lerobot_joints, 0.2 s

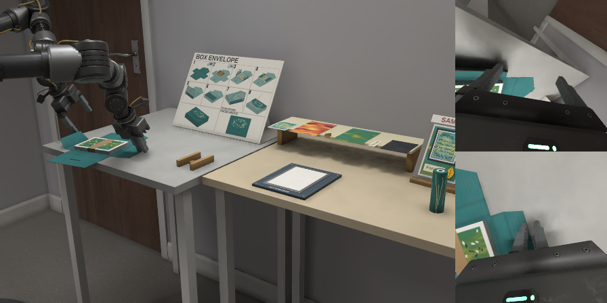R joints 90 8 -111 82 -51 -15 -52, 627 -17 16, 38 22 -90, 57 -82 4, 14. L joints 106 33 -128 133 -69 -36 143, 481 280 66, 48 10 -87, 59 70 41, 110. Torso joints 683. Base. Camera 223 -1683 576, 37 87 -33, 91 -40 -3
{"right_j1.pos": 90.1, "right_j2.pos": 8.0, "right_j3.pos": -111.1, "right_j4.pos": 82.1, "right_j5.pos": -50.6, "right_j6.pos": -14.9, "right_j7.pos": -52.3, "right_grip.pos": 13, "left_j1.pos": 106.4, "left_j2.pos": 33.1, "left_j3.pos": -127.7, "left_j4.pos": 133.4, "left_j5.pos": -69.0, "left_j6.pos": -36.5, "left_j7.pos": 143.0, "left_grip.pos": 100, "t1.pos": 683.4, "forward.pos": 0.0, "left.pos": 0.0, "turn_left.pos": 0.0}

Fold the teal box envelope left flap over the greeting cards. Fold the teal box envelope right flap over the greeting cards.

{"right_j1.pos": 89.6, "right_j2.pos": 7.8, "right_j3.pos": -111.2, "right_j4.pos": 81.5, "right_j5.pos": -50.3, "right_j6.pos": -14.5, "right_j7.pos": -52.8, "right_grip.pos": 13, "left_j1.pos": 105.9, "left_j2.pos": 32.8, "left_j3.pos": -127.3, "left_j4.pos": 132.9, "left_j5.pos": -68.5, "left_j6.pos": -37.6, "left_j7.pos": 143.5, "left_grip.pos": 100, "t1.pos": 682.9, "forward.pos": -0.1, "left.pos": 0.0, "turn_left.pos": 0.0}
